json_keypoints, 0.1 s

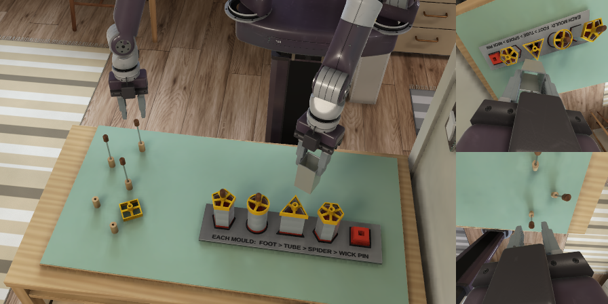R 337 -465 1018, 12 3 -99, 26 -97 0, 39. L 508 12 1091, 11 -6 -99, -46 -89 0, 44. Base. Camera 1284 -67 2018, -64 -9 -76, -14 99 0
{"right": {"points": [322.3, -468.7, 1137.1, 329.2, -436.8, 1018.0, 344.5, -493.7, 1018.2]}, "left": {"points": [495.3, 18.8, 1210.0, 493.8, -16.5, 1090.9, 523.1, 40.7, 1090.9]}, "base": [0.0, 0.0, 0.000]}

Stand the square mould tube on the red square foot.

{"right": {"points": [321.5, -469.3, 1134.3, 328.5, -437.9, 1015.0, 343.9, -494.8, 1015.5]}, "left": {"points": [507.9, 71.3, 1213.4, 512.9, 42.0, 1094.0, 530.3, 93.5, 1094.4]}, "base": [0.0, 0.1, 0.000]}
